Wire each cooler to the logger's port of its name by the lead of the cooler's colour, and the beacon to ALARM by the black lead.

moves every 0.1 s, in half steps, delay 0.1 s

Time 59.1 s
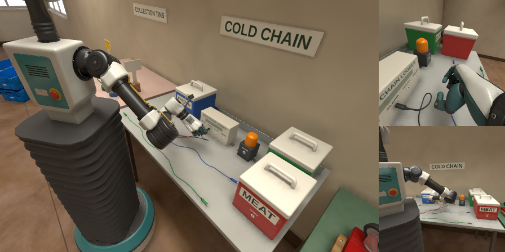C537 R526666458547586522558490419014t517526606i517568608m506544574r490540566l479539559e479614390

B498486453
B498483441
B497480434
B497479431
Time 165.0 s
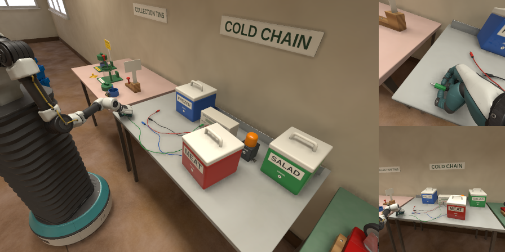C537 R394695537477593530579500561006t518530606i519558608m506544574r490540567l479539560e346644438

Ri501495501
R497498500i501495500
R496498498t500505499i501497497m500500499r500500499l500500499
R497494500t501510497i501494495m500500497r500500497l500500497
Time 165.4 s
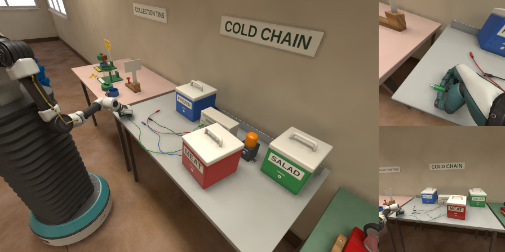C537 R394695537477593530579500561005t518528606i519553608m506544574r490540567l479539560e346644438

R498488501
R500478503t500503498i500496497m500500497r500500497l501500497
R498470501m500500497r500500497l501501497
R497468500m500500497r500500497
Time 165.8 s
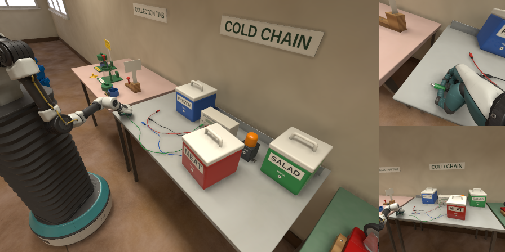C537 R394693537477593530579500561001t518533606i519555608m506544571r490540563l479539557e346643437

R498470501m500500497r500500497l500500498
R498478501m500500497r500500497l500500498
R500488503
R498494501m500500497r500501497l500501498
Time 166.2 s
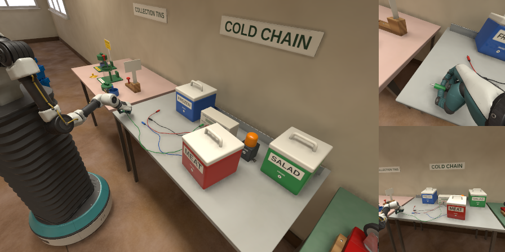C537 R394688537477593530579500561002t518532606i519555607m506544567r490540560l479540554e348643436

hold
hold
Rm500501498r500501499l500501499
R501494504i501494497
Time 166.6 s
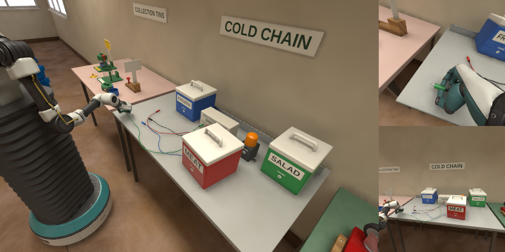C537 R394688537477593530579500561002t518532606i519555607m506544564r490541557l479541552e348643436

R512474516498510501500t500504497i502492496r499501499
R526456530497522505500t500505497r499501499
R538460549496536508500t500508497i502489495r499502499
R545478561494548512500t500506497i501490495
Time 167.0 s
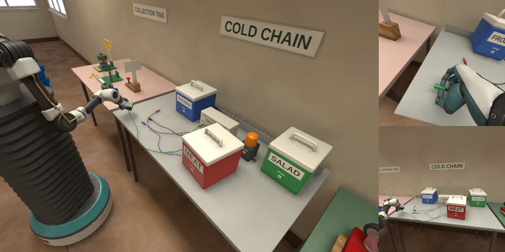C537 R398682541478592531585503552002t518533606i520555608m506545563r490542556l478542551e350643440

R540484568495554514500t500507496i501488494
R534478570497556512500t500507495
R524468570497556512500t501509494i499487492
R517458573499556511500t502511493i501486491
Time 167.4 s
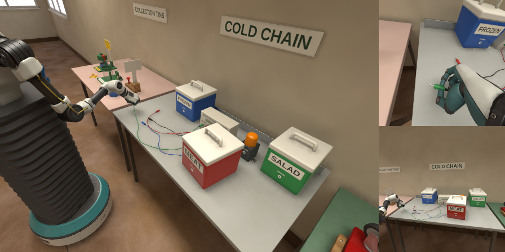C537 R407678555482591537598513516001t517533607i520554609m506545563r489543556l478542551e349643462

R508444575499556508500t502513491i502484489
R499432577498556507500t502515490i504483488
R490420574500556503500t501516489i504481486
R484410571500554500500
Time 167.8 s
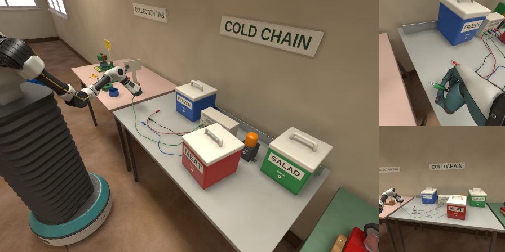C537 R409666572492591541595520475001t519534606i519555608m506545563r489543556l478542551e346636488

R479400564502550499500
R475398555503544495500t501514491i504483488
R473404544504538492500t500510494i502487492m500501499l500501499
R477418533502530493500t500505496i502490494
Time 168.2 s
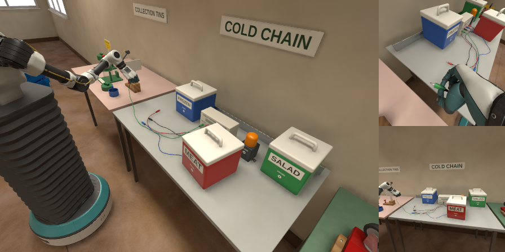C537 R406646585509590543581519444001t518534606i519555608m506545563r489543556l478542551e342621509

R486448518502518496500
hold
R498498497m500499501l501499500
hold
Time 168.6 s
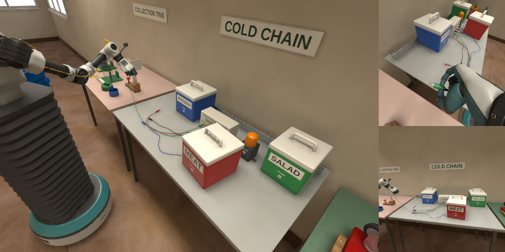C537 R404638589516589542575517436002t518534607i521555609m506546562r489543556l478543550e340613516

hold
hold
hold
hold
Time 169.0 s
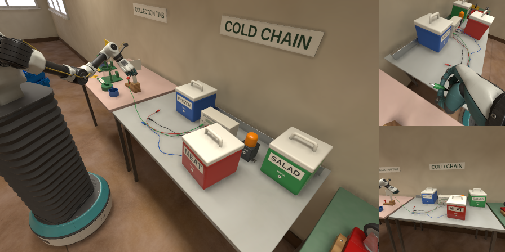C537 R404638588516589543575517436001t518534607i521555609m506545563r489543556l478542551e340613516

hold
hold
B500497499
B499493499
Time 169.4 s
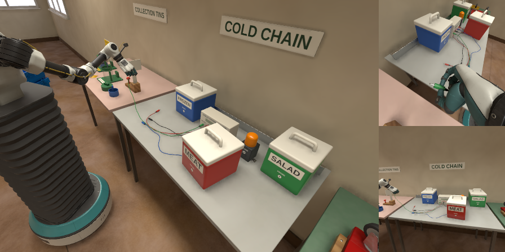C537 R404638588516589543575517436001t518534607i521555609m506545563r489543556l478542551e340613516

B498489498
B498485497
B497482496
B497479496
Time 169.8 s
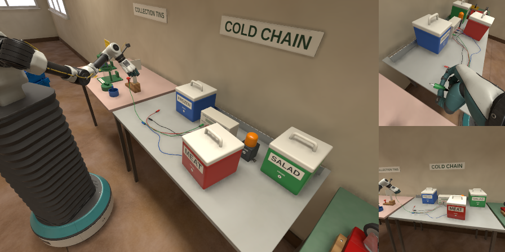C537 R409638585516589542574517435001t518534607i521555609m506545563r489543556l478542551e345613514

B496476496
B496473495
B496470494
B495467493
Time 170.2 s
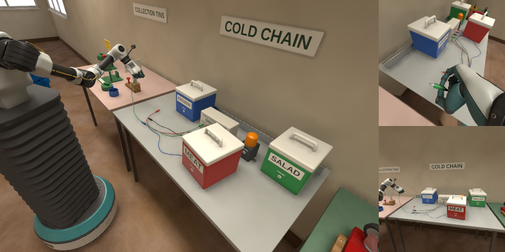C537 R421638578517589542573517434001t518534607i521555609m506545563r489543556l478542551e354613508

B494464493
B494462493
B494459492
B494456491
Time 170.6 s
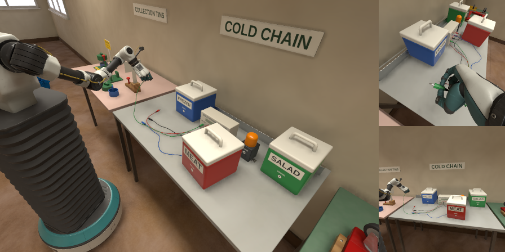C537 R437638567518589542572517433001t518534607i521555609m506545563r489543556l478542551e368613499

B493454491
B493452491
B493451491
B492450490
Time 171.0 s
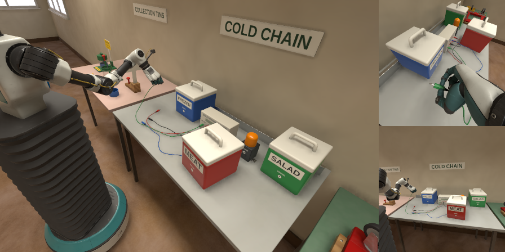C537 R458638553519589541570518431001t518534607i521555609m506545563r489543556l478542551e387613487

B492447490
B492446490
Rt501506495 B492446489
B491445489
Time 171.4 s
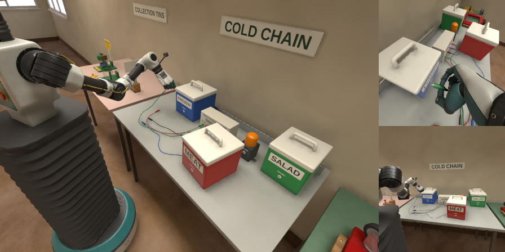C537 R480638537520589541568517429001t518534607i521555609m506545563r489543556l478542551e407613473

B491444489
B491444489
B491443489
B492443489
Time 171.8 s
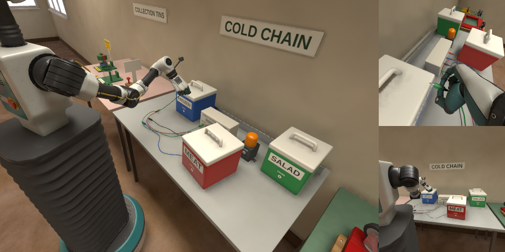C537 R504638518521589540566517426001t519534606i521555609m506545563r489543556l478542551e429613457

B492444489
B491444489
B491446490
B492446490
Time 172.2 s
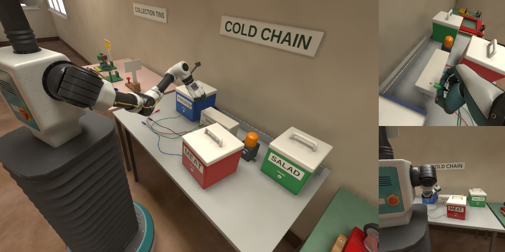C537 R527638499523589539563517424001t519534606i521555609m506545563r489543556l478542551e450613440

B492447490
B492448489
B492449490
B493451491
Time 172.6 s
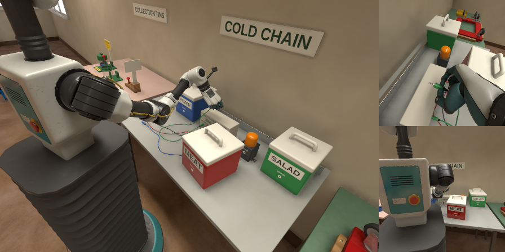C537 R548638480524589539561517422001t519534606i521555609m506545563r489543556l478542551e469613424

B493453491
B493456491
B493458492
B494460492
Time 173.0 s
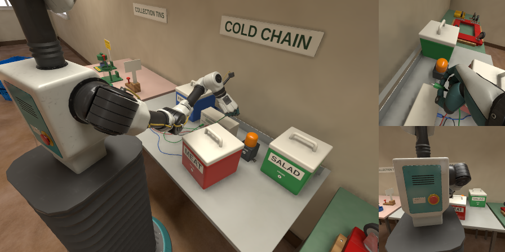C537 R566638463525589538559518421001t519534606i521555609m506545563r489543556l478542551e486613409

B495462492
B495466493
B495468494
B496471495
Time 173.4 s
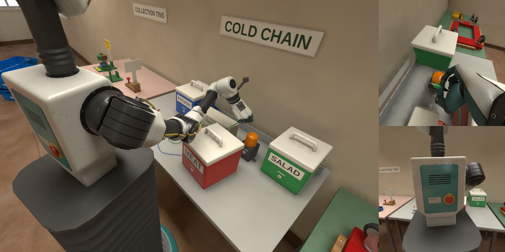C537 R580638450526589538557518420001t519534606i521555609m506545563r489543556l478542551e499613396

B496474495
B497478496
R496496501 B497480496
B498484497
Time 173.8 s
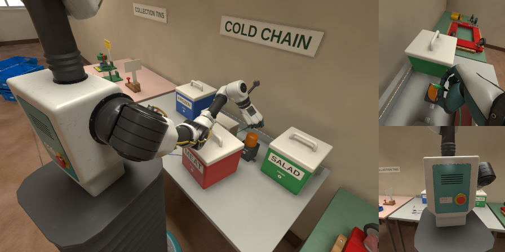C537 R589638440526589537556518419001t519534606i521555609m506545563r489543556l478542551e508613387

B498487497
B499491498
B499494499
hold
